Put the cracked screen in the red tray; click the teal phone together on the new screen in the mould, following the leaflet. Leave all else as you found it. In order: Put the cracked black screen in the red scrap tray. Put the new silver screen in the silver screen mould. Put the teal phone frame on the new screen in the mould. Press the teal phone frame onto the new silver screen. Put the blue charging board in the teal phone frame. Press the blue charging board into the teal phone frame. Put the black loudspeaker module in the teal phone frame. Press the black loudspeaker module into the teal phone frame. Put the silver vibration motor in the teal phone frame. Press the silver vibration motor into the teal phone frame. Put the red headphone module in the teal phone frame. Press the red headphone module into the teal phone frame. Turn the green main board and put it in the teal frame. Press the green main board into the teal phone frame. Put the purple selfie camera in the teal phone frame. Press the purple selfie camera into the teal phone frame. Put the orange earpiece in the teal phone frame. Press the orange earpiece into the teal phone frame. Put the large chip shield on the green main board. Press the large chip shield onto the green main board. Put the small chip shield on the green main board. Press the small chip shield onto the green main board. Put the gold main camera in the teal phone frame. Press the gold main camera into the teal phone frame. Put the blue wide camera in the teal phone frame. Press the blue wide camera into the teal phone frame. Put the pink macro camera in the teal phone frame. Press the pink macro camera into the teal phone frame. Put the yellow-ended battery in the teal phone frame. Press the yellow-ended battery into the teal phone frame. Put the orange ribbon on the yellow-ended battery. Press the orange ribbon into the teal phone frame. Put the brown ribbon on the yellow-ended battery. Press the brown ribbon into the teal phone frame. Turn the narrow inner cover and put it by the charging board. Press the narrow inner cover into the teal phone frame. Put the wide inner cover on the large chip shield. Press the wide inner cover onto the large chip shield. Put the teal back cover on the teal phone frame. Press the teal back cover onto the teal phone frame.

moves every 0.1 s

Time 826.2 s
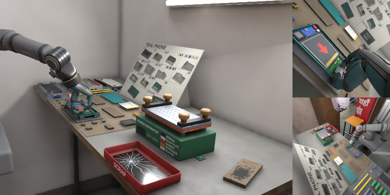C516 R442583486489599493582513556009t514524590i515554592m505537557e353521493

hold
R501500499500501500500
hold
hold
R501503500
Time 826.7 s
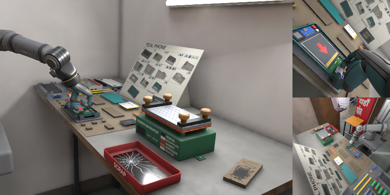C516 R441583486489599492583514554009t514524590i515554592m505537557e352522494

R500506500500501501500m500500501
R500506500i500499500m500500501
Rt500499500i500501500m500500499
Rt500498500i500502500m500500499
Rt500497500i500503500
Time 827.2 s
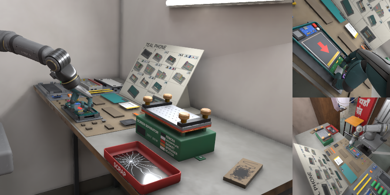C516 R441585486488599492584514553010t514523590i515555592m505537557e352522494

Rt500497500
Rt500499500i500502500
Ri500502500
Ri499502500
R501496500
R502493500501500499500
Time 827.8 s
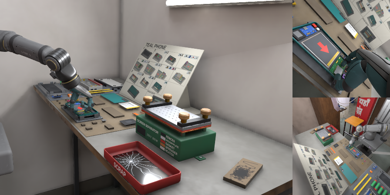C516 R441585486488599492584514553014t514521590i514558592m505537557e352522494

R506493500503500495500m500500501
R509496500506500490500m500500503
R512499500507499487500m500499504e497496497
R512500500507499487500m500500504
R509500500505500491500m500500503
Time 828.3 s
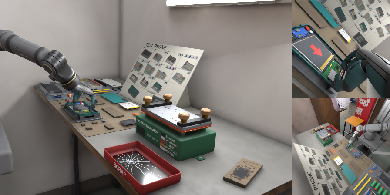C516 R445583487502600501584498554014t514521590i514559592m505537561e351520492

hold
hold
hold
R495500499498497503500t500503500i500497500
R490500499497495506500t500505500i500495500
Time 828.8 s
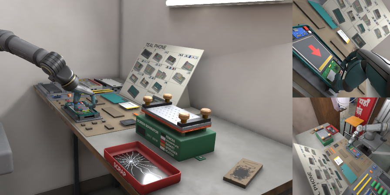C516 R445583487503600501583497555012t514522590i514557592m505537562e351520492

R487499498496493507500
R489499498496494507500i500495500
R493499498i501495500
R497501499t500501500i501495500
R499503499t500502500i501494500
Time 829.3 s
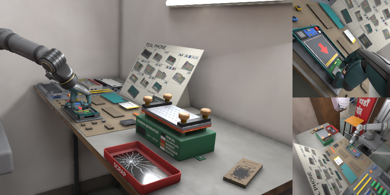C516 R441583486496600497580505560005t514526590i515550592m505537562e351519492

R500506500t500503500i500495500
R501506500i500495500
R501506500t500503500i500495499
R501504499500503500500t500504500
R501502499500507500500t500504500
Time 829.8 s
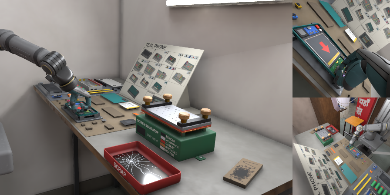C516 R441585486496600497581505559000t514531591i516543591m505537562e351519492

R500501499500510500500t500504500i500499500
R500500499500510500500t500504500
R500498499t500504500
R501496499t501502499i501498499
R502495497500501501500t502508495i502492495m500500498
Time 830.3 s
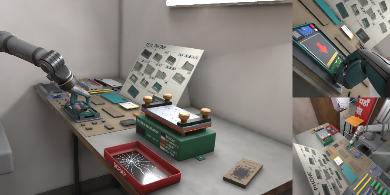C516 R441585486496600498586505550000t514534591i516543592m505537562e349522493

R503495495t503513491i503487491m500500497
R503496495t502514490i503486490
Rm500500497
hold
Rm500500497
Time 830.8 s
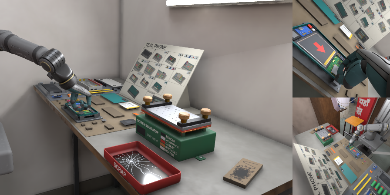C516 R442583485495600498586506550000t515534590i516542591m505537557e350521493

Rt502515490
R501500500500499500500t502511493i502490493m500500497
R500501502500493499500t501505496i501495496
R499502504500488499500t500501499i500499499m500500498
R499505504500488499500t500500499m500501498
R500507502m500501500e504499500
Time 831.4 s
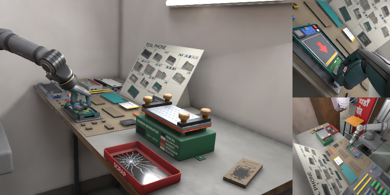C516 R442584486496600497581505559000t514533590i516542591m505537554e351519491

R500507501500501500500m500500502e500505503
R500504500500507500500
R500501500500511500500m500499502
R500500500500511500500t501507497i501495497m500500502
R501498499t502513493i502490493m500500501
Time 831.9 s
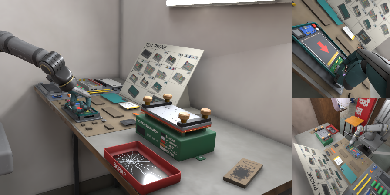C516 R441586486496600497584505554000t514533590i516542590m505537556e349522493

R501495499t502515491i503488491m500501498
R502494497i503487491
R503494495
Rm500500498
R502498497t503515491
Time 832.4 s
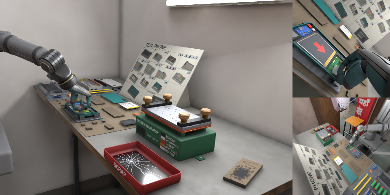C516 R442584485496600497587505550000t514534590i516542591m505538554e349522493

hold
hold
R504500503502499498500t502512492i502490492
R508500507503497495500t501501497i501500497m500499504
R510500509504496493500t500490500i499513500m500498506
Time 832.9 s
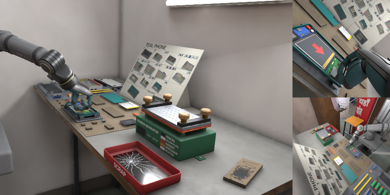C516 R444583486499600500586501551000t515534589i517543590m506537555e350521492

R509500508504496494500t499484501i498517501m500499508
R506500505503498496500t499486502
Rm500501504
R501504501t500498500i499502500
R500508500
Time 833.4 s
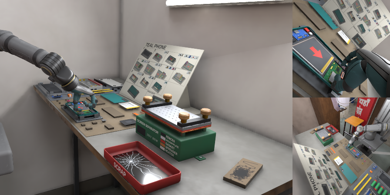C516 R445584488504600503584495554016t514520591i514559591m505537563e350520492

R499511499
R499510499t500501500i500499500
R500508499
R500509500
R500510500
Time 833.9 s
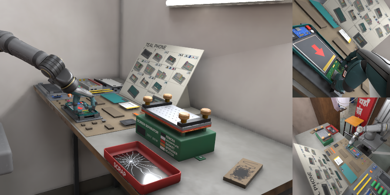C516 R445586488504600503585496553014t514521589i514558591m505537563e351520492

R500510500t500499502
R500510500500499499500
Rt501498503
hold
R501509500t501498504
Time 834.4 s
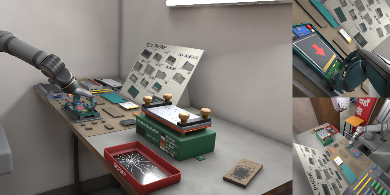C516 R445586488503600502584496554013t514522589i514558591m505537563e351520492

R501503501t500497504
R502497501
R503493499
R504491496t500497503
R504493495t500499501
